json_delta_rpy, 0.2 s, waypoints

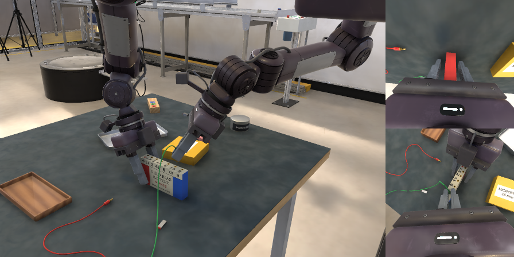R 348 99 106, 41 36 -84, 61 -79 -4, 6. L 426 112 24, -42 -3 -91, 7 -100 0, 43. Base. Camera -58 555 439, 57 -71 -41, -77 -63 2

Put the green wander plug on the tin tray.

{"right": {"position": {"x": -0.1, "y": 0.1, "z": -0.1}, "grip": 0.00}, "left": {"position": {"x": 0.2, "y": 0.0, "z": 0.2}, "rotation": {"roll": 0.0, "pitch": -0.1, "yaw": 0.0}, "grip": 0.56}, "base": {"forward": -0.1, "left": -0.1, "turn_left": 0.0}}
